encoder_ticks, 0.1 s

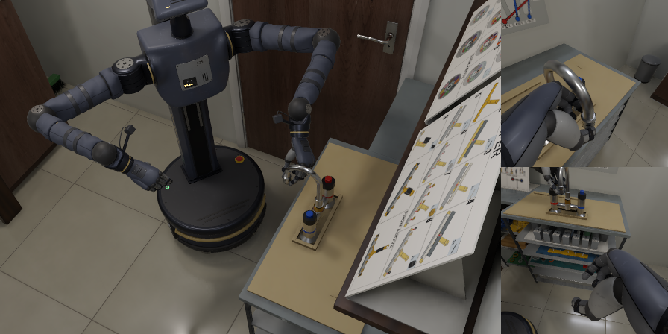R joints 95 80 -90 112 118 -55 7, 459 -251 142, -23 44 -87, 88 47 0, 20, tips 15 22 124, 15 72 125, 6 43 74, -10 41 66, -21 39 59. L joints 107 40 -106 91 78 -40 83, 668 102 165, 10 -56 -82, -99 -17 0, 10, tips 15 -29 124, 16 -64 125, 6 -44 72, -10 -40 64, -21 -40 57. Torso joints 621. Base. Camera 1636 -370 1556, -59 21 -77, 41 91 -7
3129,2960,1027,3327,3394,1425,2130,20,15,22,124,15,72,125,6,43,74,-10,41,66,-21,39,59,3262,2509,839,3087,2933,1590,2988,10,15,-29,124,16,-64,125,6,-44,72,-10,-40,64,-21,-40,57,621,0,0,2048

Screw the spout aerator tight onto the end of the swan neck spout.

3129,2959,1027,3327,3393,1425,2130,20,15,22,124,15,71,125,6,44,74,-10,41,66,-22,40,60,3225,2494,903,3148,2737,1432,3262,0,16,-43,120,17,-51,122,6,-44,69,-10,-40,61,-20,-40,55,621,0,0,2048
